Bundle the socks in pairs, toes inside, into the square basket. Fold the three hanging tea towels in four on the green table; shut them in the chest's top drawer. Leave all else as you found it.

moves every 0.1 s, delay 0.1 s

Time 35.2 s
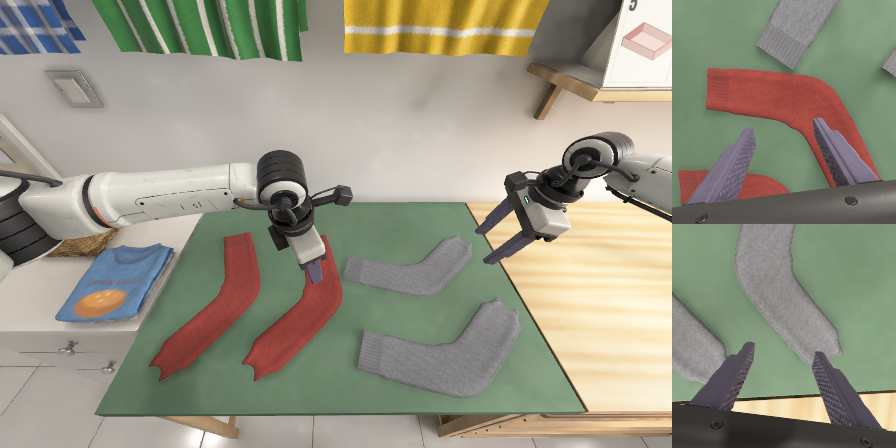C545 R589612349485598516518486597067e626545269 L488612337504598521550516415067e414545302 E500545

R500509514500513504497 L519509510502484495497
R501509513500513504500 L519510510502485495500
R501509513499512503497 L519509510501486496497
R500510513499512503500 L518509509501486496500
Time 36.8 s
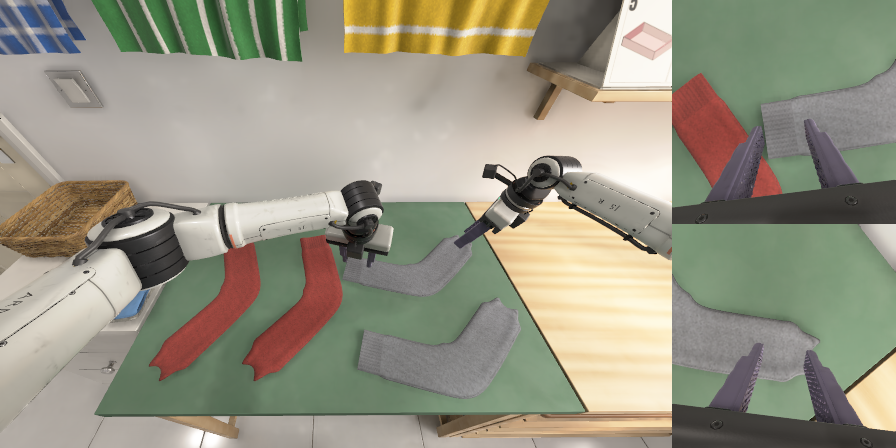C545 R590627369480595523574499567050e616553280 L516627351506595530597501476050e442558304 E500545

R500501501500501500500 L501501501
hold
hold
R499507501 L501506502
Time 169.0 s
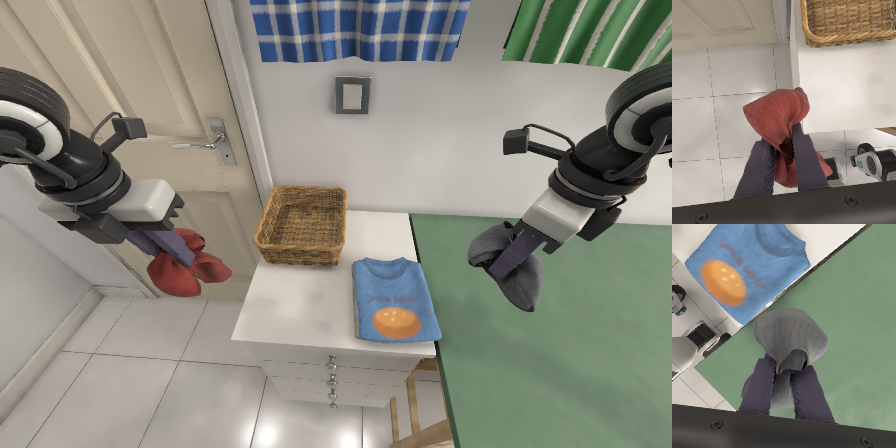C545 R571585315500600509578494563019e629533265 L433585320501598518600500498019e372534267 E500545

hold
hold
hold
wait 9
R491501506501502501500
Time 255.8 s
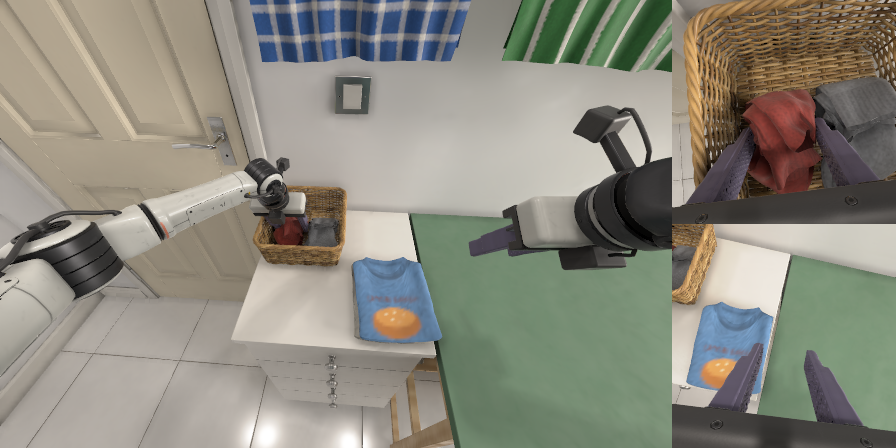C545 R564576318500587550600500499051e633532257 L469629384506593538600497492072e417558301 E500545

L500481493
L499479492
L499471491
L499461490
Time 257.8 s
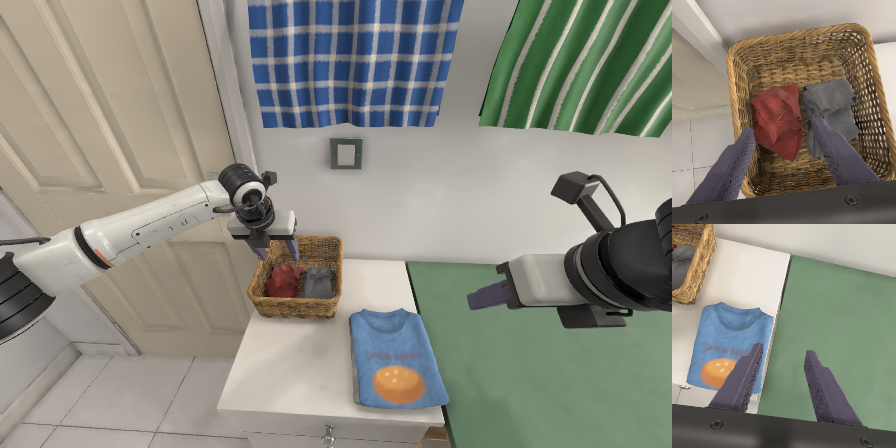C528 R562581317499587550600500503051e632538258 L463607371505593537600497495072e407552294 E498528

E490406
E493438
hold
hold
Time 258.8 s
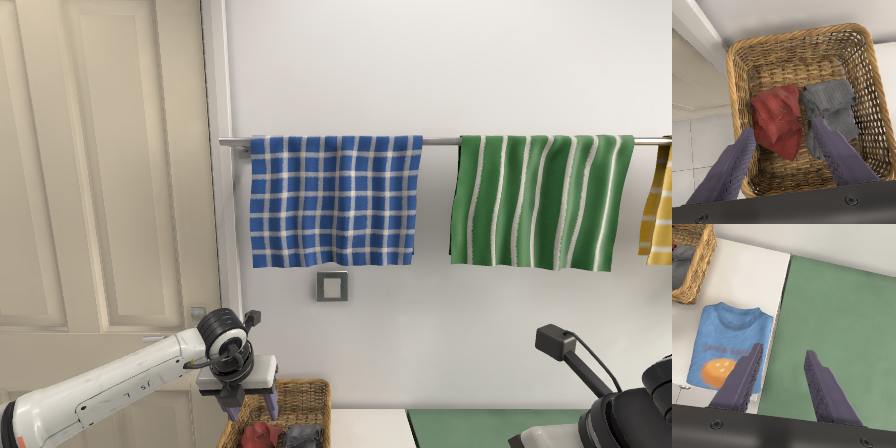C508 R558588318496587550600500507051e631545262 L458614369503592538600497499072e405559288 E496508

L500516517
L499514517502500500462
L500514516503500500500
L500515516503500500487
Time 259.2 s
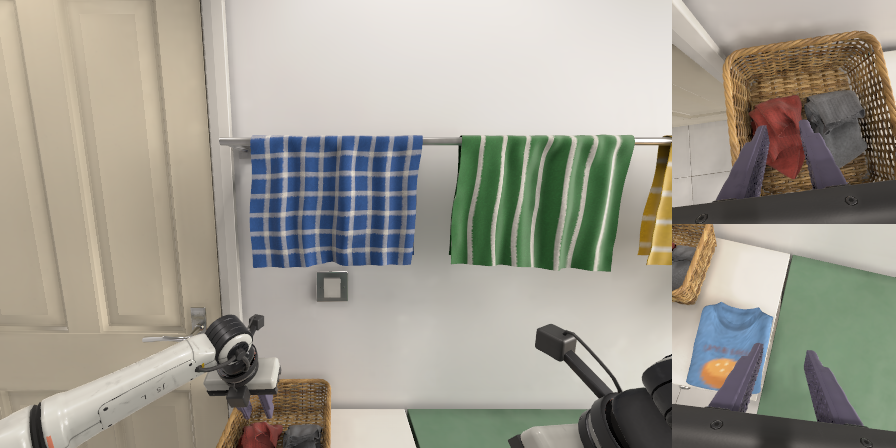C508 R558588318497587550600500507051e631545262 L457621376503592540600497499033e410562290 E496508

L500514517503501500500
L500515516
L500522509
L500529502501500500500
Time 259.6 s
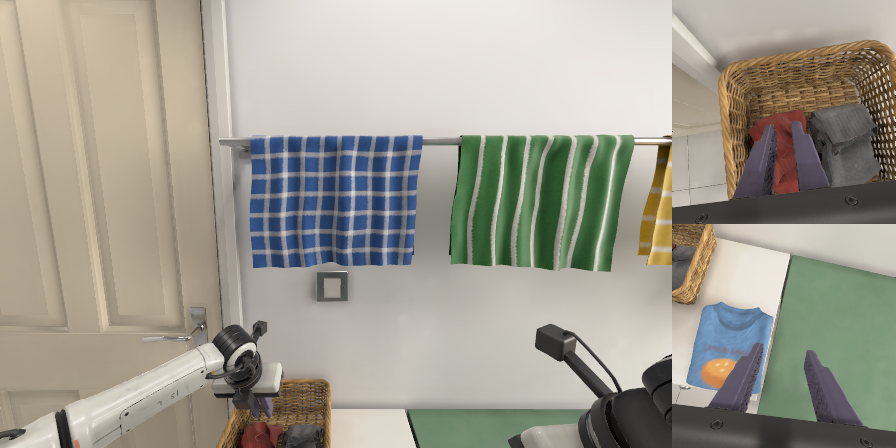C508 R558588318497587550600500507051e631545262 L458628383504590543600497498019e415565291 E496508

L500528497
L500523493
L500515494
L500509496
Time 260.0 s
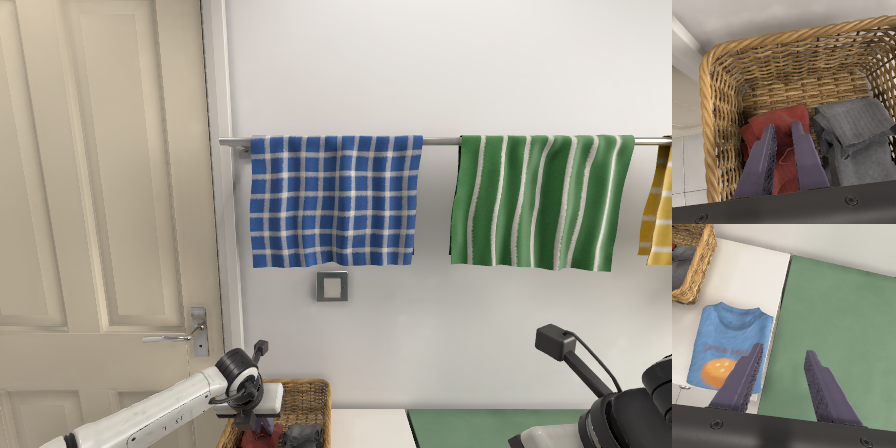C508 R558588318496587550600500507051e631545262 L458640381503590543600497498019e414570289 E496508

L500506496
L500506496
L500504498
L500500499
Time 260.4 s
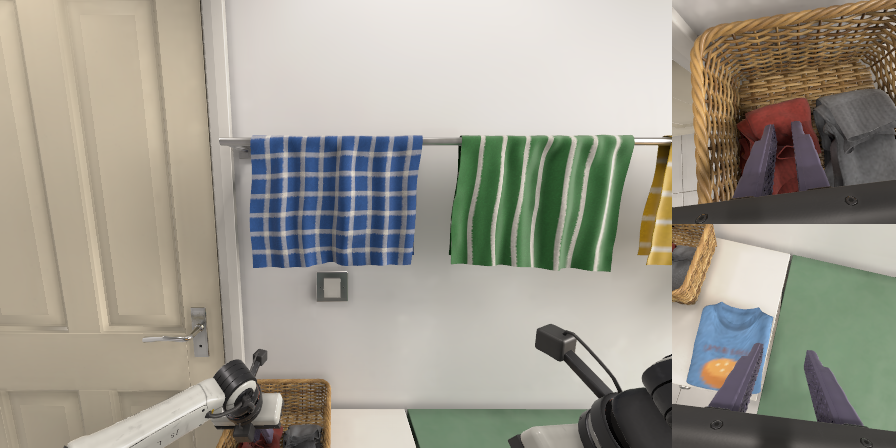C508 R558588318496587550600500507051e631545262 L458642380503590543600497498019e413571289 E496508

L500492496
L500484492
L499480491
L500478491500500500513
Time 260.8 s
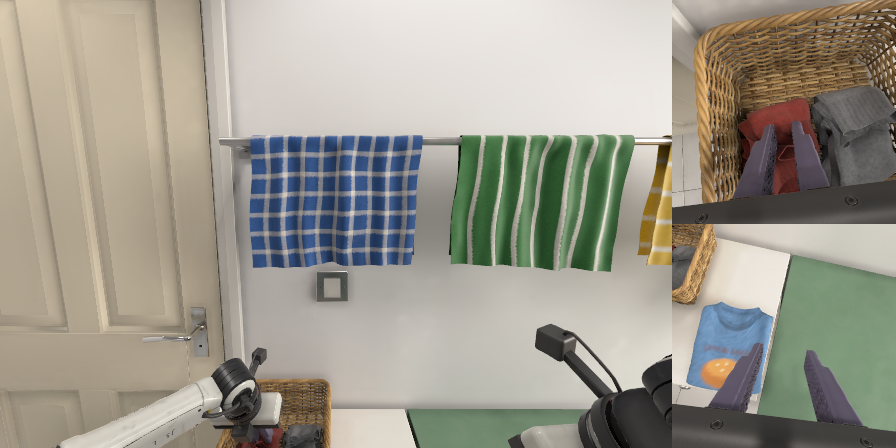C508 R558588318496587550600500507051e631545262 L458638377503590544600497498019e410569288 E496508

L500474488500501501500
L500469484500503501526
L500467482499503501500
L500466482499503502512
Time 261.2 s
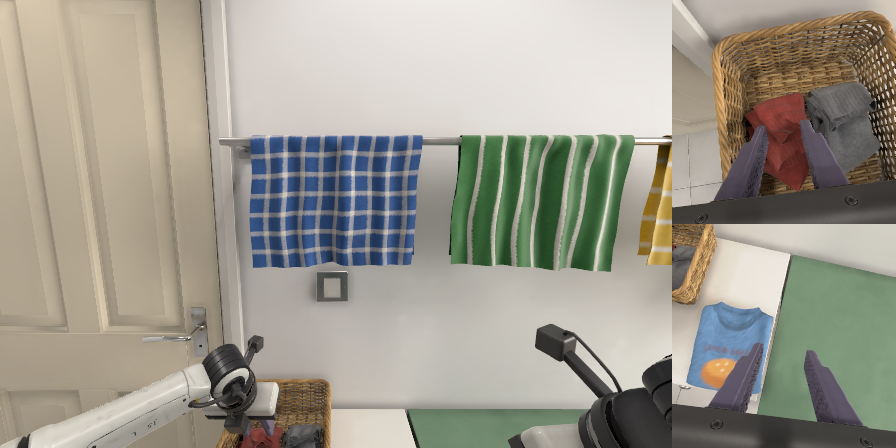C508 R558588318496587550600500507051e631545262 L457625371504590544600498496045e403564286 E496508

L500467483500503502500
L500469484500503502500e490484497
L500481490499502501500e494486499
Le499496500
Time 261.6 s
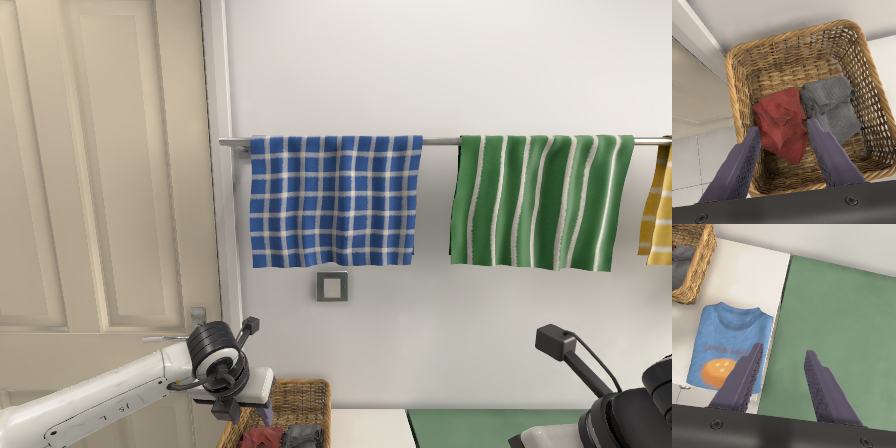C508 R558588318496587550600500507051e631545262 L458611364503590544600501491058e399558285 E496508

L500501500
L500500500
R500501500500499499500 L500500499500501500500
R499500503502496497500 L500499498502504502500
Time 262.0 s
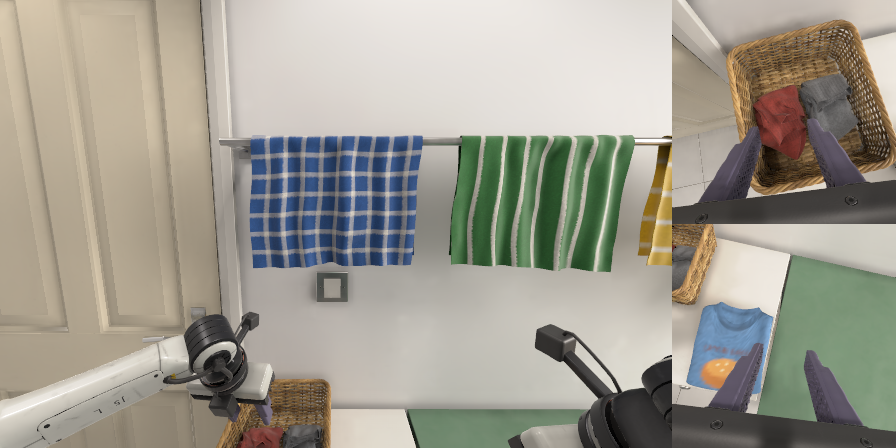C508 R558588318497587550600500507051e631545262 L457611364503590543600501491058e399558285 E496508

R497500507504492496500 L500498496504508504500
R496500508504490495500 L501497495505510505500
R497500508505490494500 L500497495505511505500
R496500508505489494500 L500497495505511505500
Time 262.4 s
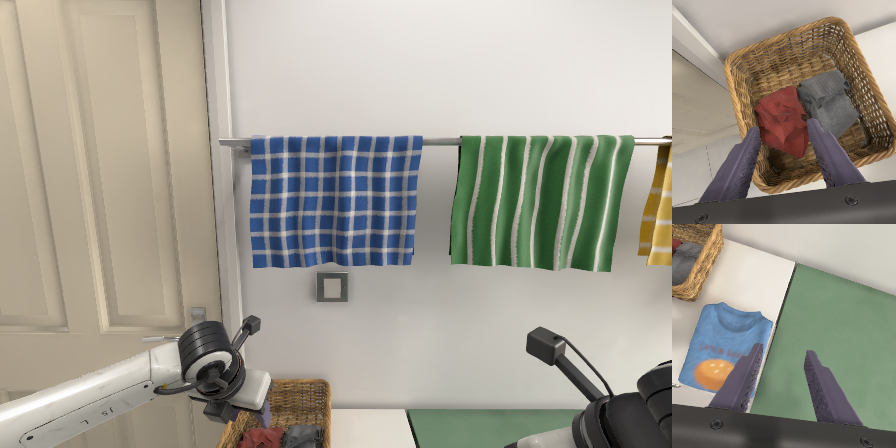C508 R557588321496584554598492519051e630545263 L458610362503587549597508479058e395558283 E496508

R496500508505489494500 L500497495506511505500
R496500509505489494500 L500496495506512505500
R496500510506488494500 L500495496506512506500
R496499510506488494500 L501495496506512506500
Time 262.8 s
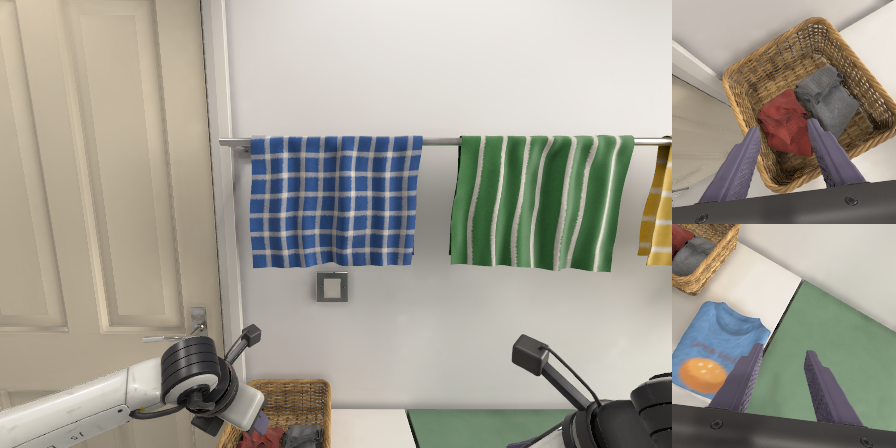C508 R555588324494580560592481535051e630546263 L457608360506583555591518463058e391557280 E496508

R496499510506488494500 L501494496506513506497
R495500510506487494500 L500494497506513506500
R495500510506487493500 L499493497506513506500
R495499510506487493500 L500493497506513506500
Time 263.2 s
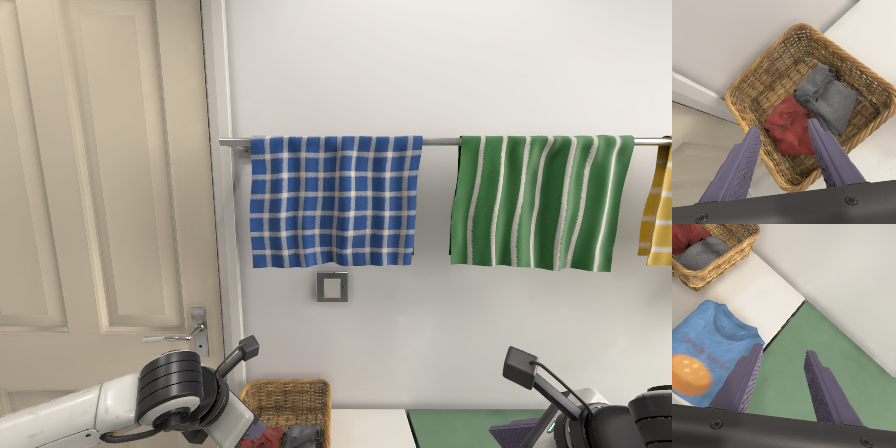C508 R553588329489575565581469549051e631547261 L458606358510578562580531448058e387556276 E496508

R494499510506486493500 L500492497507513506500
R495499511507486493500 L501492498507514506500
R495499511507486493500 L501491498507514507500
R495499511506486493500 L500491498507514507500
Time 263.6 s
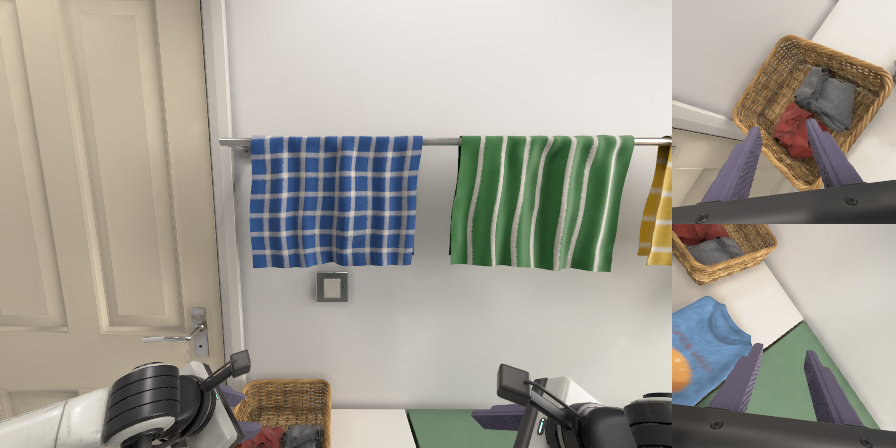C508 R551588334483570569565455561051e632548260 L458602357516572567564544437055e383555272 E496508

R495499511506486493500 L501491499507515507497e489492489
R494499511507486493500 L500490499507515507500
R494499511507485493500 L500490499507515506500
R495499511507485492500 L501490499507515506500
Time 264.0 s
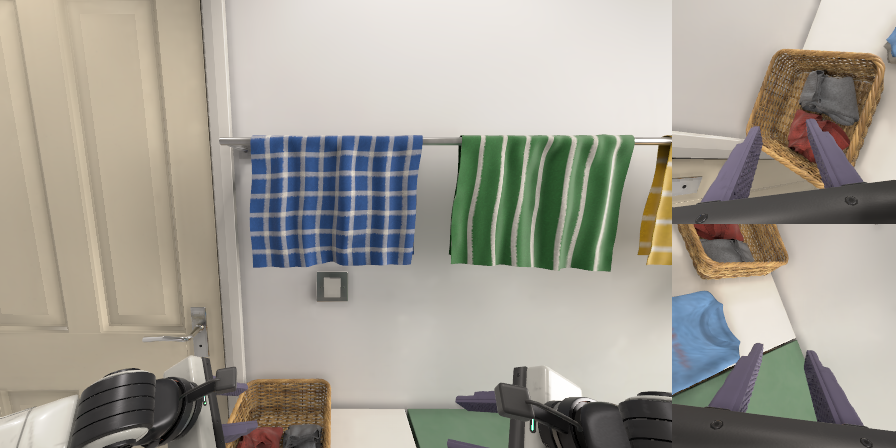C508 R548587339475565572544442568051e632549258 L458597356524567570543558430055e378552267 E496508

R495499511507485492500 L501489499507515507500
R494499512507485493500 L500489500507515507500
R494499511507485493500 L500489500508515507500
R494498511507486492500e500497501 L501489500508515507500
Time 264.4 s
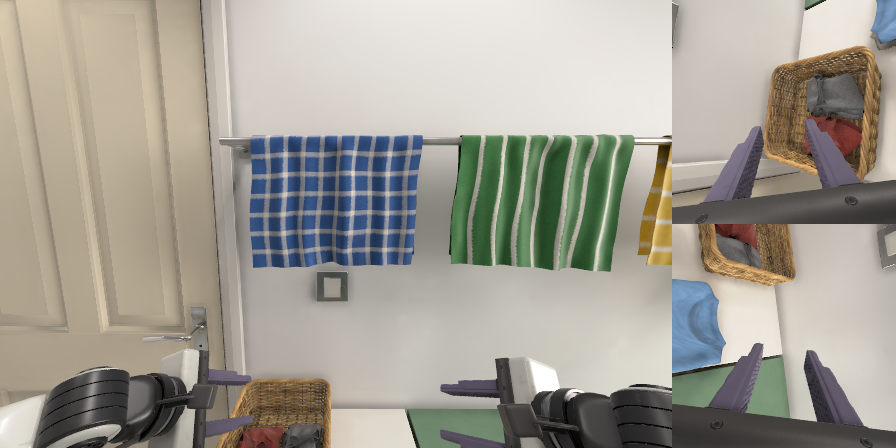C508 R546587344466561571520431569051e633549257 L458593356534562571520569430052e375550262 E496508

R494498511508486492500e500496502 L501488500508514507500
R494498512511489495500 L501488501511511505500
R494496512514492498500 L501488501514508502500
R493492511516494500500 L502486502516506500500
